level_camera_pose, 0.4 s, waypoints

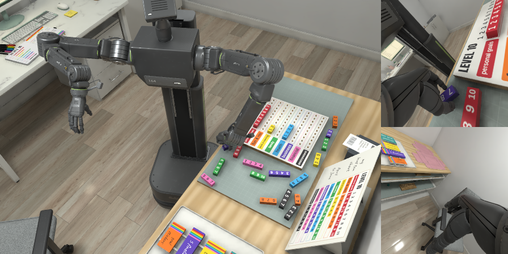R -504 1016 958, 0 100 0, -21 0 -98, 81, tips 13 -10 103, 18 89 104, 3 90 105, -11 90 102, -24 88 86. L 73 1251 990, 0 100 0, 40 0 -92, 18, tips 13 -18 104, 13 -61 105, 5 -36 63, -8 -34 55, -18 -33 50. Base. Camera 2099, -6 75 66, 100 8 0
R374754489500600500479500402081t500500500i500500500m500500500r500500500l500500500 L518813497500600500540500408018t500500500i500500500m500500500r500500500l500500500 B500500500

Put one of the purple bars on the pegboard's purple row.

L518813498500600500540500408011t500495500i500505500m500500499l499500499
